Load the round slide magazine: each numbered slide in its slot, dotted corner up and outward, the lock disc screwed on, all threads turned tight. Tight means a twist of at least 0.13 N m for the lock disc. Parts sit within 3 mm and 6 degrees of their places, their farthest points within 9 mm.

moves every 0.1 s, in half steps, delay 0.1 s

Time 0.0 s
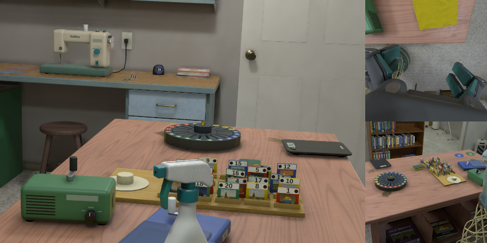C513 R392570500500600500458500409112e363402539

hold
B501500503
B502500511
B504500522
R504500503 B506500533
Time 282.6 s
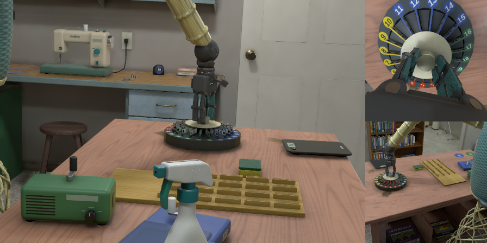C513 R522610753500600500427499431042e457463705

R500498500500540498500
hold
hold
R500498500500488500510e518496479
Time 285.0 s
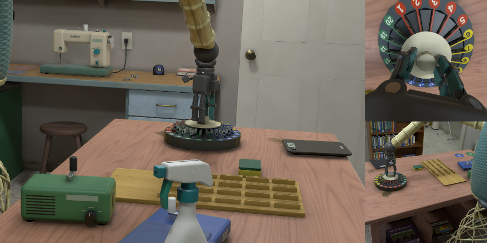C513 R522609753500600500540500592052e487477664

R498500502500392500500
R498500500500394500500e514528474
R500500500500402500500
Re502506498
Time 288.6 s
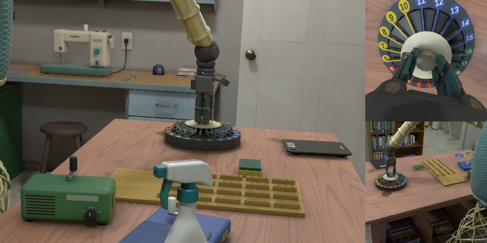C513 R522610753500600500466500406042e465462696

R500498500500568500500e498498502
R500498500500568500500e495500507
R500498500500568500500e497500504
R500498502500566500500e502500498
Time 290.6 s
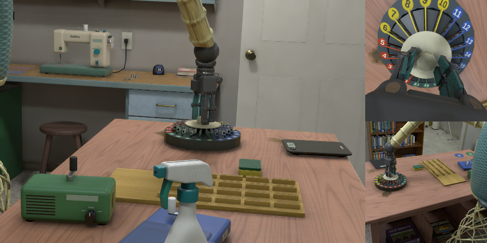C513 R522610753500600500564500423052e479468677

R500500500500394500500
R500500500500394500500e525526460
R498500500500394500500
R500502500500394500500
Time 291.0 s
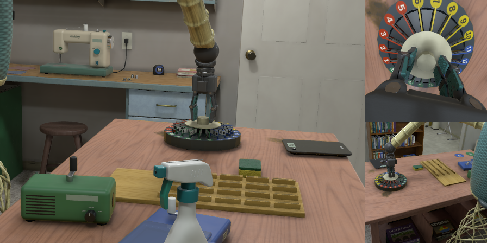C513 R522610753500600500600500494052e484474669

R500500500500394500500
R498500502500392500500e520532465
R498500500500394500500
R500500498500394500500
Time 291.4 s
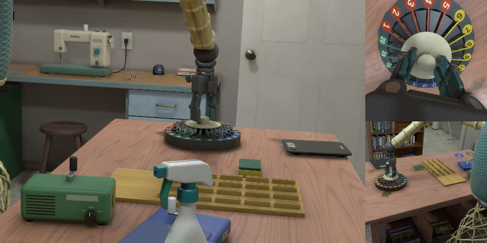C513 R522610753500600500573500568052e488480662

R500500500500394500500
R498500502500392500500e512526478
R498500500500392500500
R500500498500396500500
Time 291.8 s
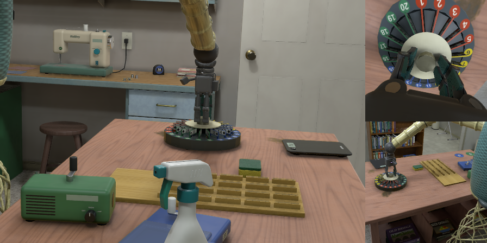C513 R522610753500600500501500600052e491485658

R500500500500396500500e507522481
R500500502500404500500
hold
R500498500500500500474
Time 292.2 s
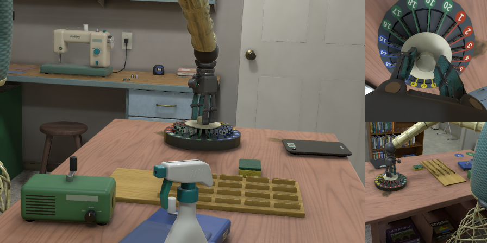C513 R522610753500600500442500581052e492488655

R498500500500538500500e500498502
R498500502500560500500
R500500500500568500500
R500500500500568500500
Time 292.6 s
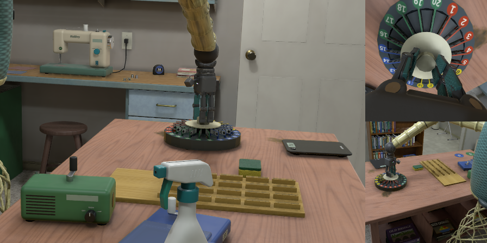C513 R522610753500600500477500597042e491486657

R500500500500568500500e496490510
R500500500500570500500
R500500498500568500500
R500500498500568500500
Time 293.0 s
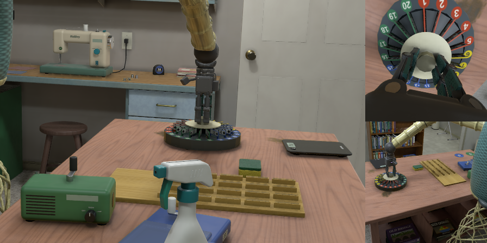C513 R522610753500600500528500596042e490483659

R500500498500568500500e494486509
R500500498500566500500
R500500498500568500500
R500500498500570500500
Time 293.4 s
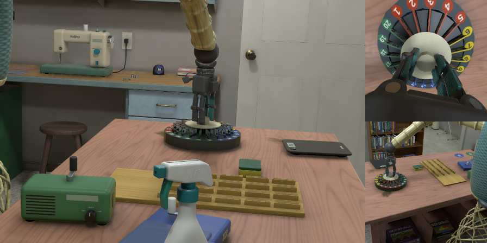C513 R522610753500600500573500569042e488480663

R500500498500568500500e493488515
R500500498500566500500
R500500498500566500500
R500500498498568500500
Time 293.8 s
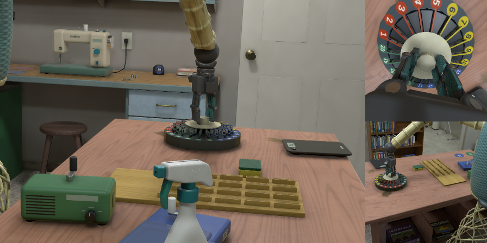C513 R522610753500600501597500524042e486476666

R498500498498568500500e489484518
R498500498498568500500
R498500498498568500500
R498500498500568500500
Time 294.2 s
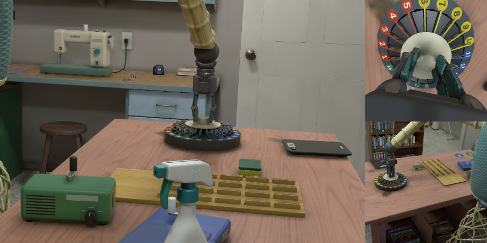C513 R522610753500600500596500472042e484473671

R498500498500568500500
R498500498500568502500e489490520
R498500498500568502500
R498500498500568502500
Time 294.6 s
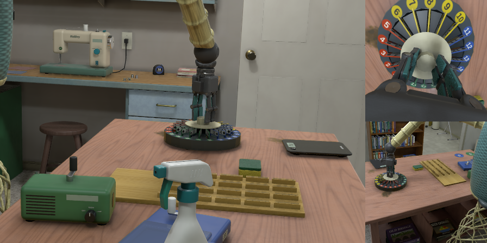C513 R522610753501600500569500427042e480469676

R498498498500566502500
R498498500500566502500e487490518
R498498500500568502500
R498498500500568500500
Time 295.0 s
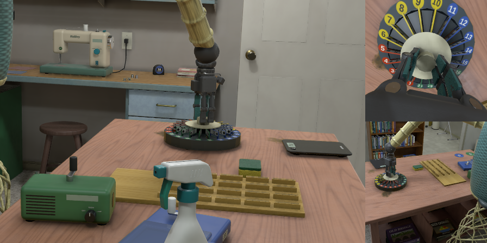C513 R522610753500600500524500403042e477467681

R498498500500568500500
R498498500500568500500
R498498500500568500500e485492520
R498498500500568500500
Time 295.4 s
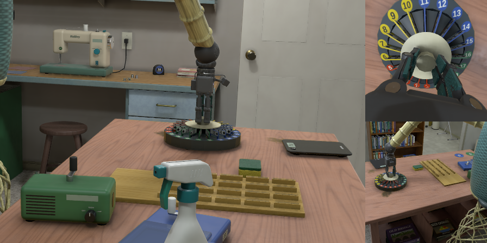C513 R522610753500600500472500404042e473465687

R498498500500568500500
R498498502500568500500
R498498502500568500500
R498498502500566500500
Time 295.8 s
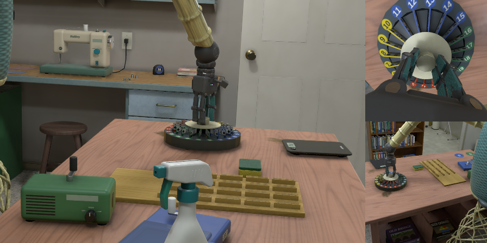C513 R522610753500600500428500431042e468463693

R498498502500566500500
R498498502500566500500
R498500500500486500500
hold
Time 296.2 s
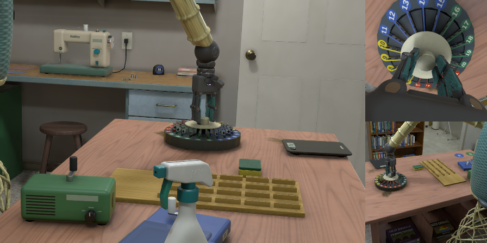C513 R522610753499600499415499448042e465463696

R500500498
hold
hold
R500500500500500500506
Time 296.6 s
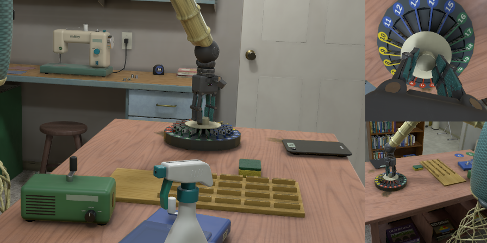C513 R522610753499600499418499443042e466463695

R500500500500508500500
R500500500500518500500
R500500500500526500500
R500500500500532500500
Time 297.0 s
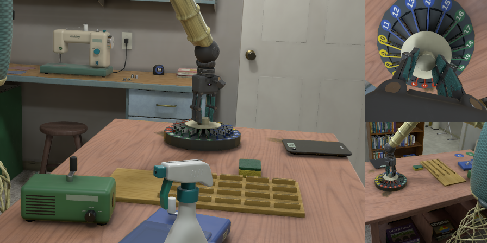C513 R522610753499600500412499453042e465463697

R500500498500534500500e493498507
R500500498500530500500e500500500
R500500500500522500500
hold
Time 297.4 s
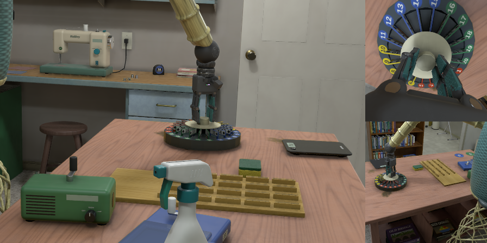C513 R522610753499600500405499469043e464463697

hold
hold
R500500500500506500519
hold
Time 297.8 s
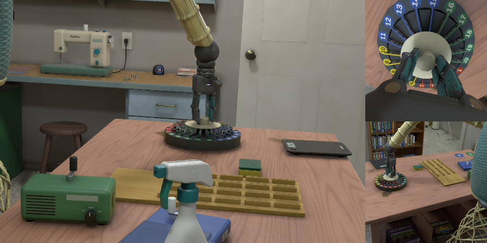C513 R522610753499600500405499469042e464463697

hold
hold
R498494500
R498480500500502500500
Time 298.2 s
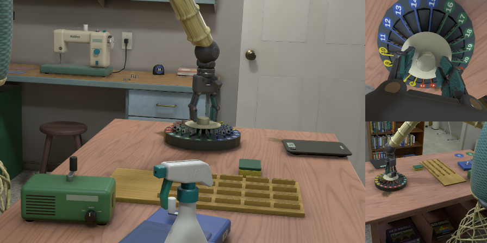C513 R522610753499600500404499472061e464462697

R500458500e495468491
R500430500e490448486
R500410500500500500519e484434485
R498404500e483432483
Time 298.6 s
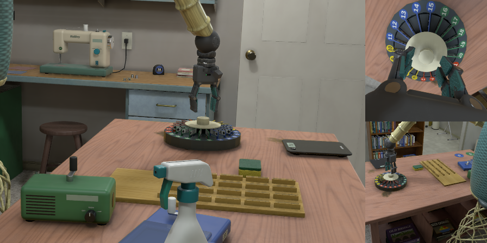C513 R522596753500600500404500472067e461452695

R498418502e482442485
R500444500e489464490
R500470500e495480493
hold
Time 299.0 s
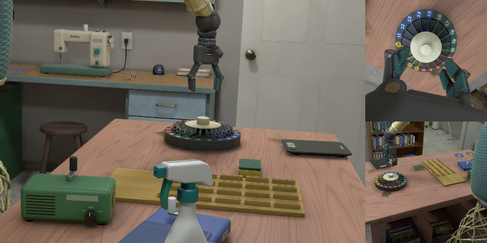C513 R522583753500600500404500472080e459442692

R500498500
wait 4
R498500502
hold
hold
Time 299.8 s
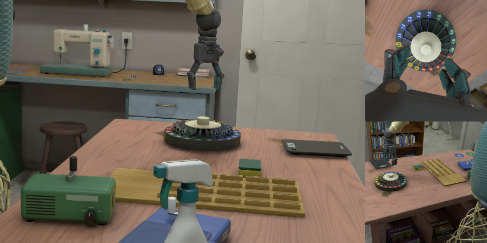C513 R522583753499600500404499472080e459442692

hold
hold
hold
hold
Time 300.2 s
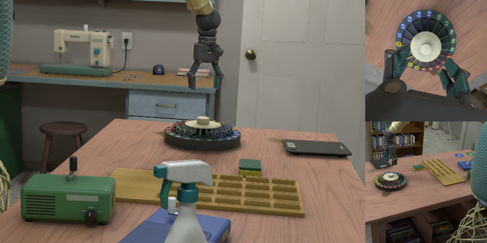C513 R522583753499600500404499472080e459442692

hold
hold
hold
hold
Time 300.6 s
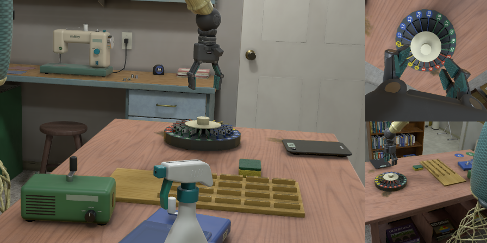C513 R522583753499600500404499472080e459442692

done
